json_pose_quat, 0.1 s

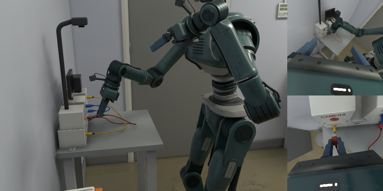R 547 13 131, 42 6 -91, 11 -99 -1, 16. L 315 280 447, 45 -74 -50, -84 -54 3, 110. Base. Camera 554 1237 576, -15 -94 -29, -99 17 -2
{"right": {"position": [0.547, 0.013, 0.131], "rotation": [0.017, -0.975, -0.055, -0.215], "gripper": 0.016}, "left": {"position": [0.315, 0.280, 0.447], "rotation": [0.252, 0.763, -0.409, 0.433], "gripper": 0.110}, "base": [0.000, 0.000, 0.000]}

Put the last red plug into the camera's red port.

{"right": {"position": [0.562, 0.011, 0.135], "rotation": [0.005, -0.976, 0.000, -0.216], "gripper": 0.000}}
